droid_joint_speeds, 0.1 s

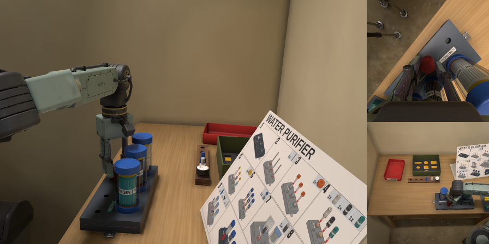R joints 72 107 -75 138 112 -86 -50, 534 4 68, 0 1 -100, 89 45 1, 34. Torso joints 607. Base. Camera 530 -863 459, 20 94 -29, 98 -20 4

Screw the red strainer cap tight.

[0.02, 0.09, 0.06, -0.01, 0.08, 0.02, 2.07, 0.79, -0.024, 0.000, 0.000, 0.00]
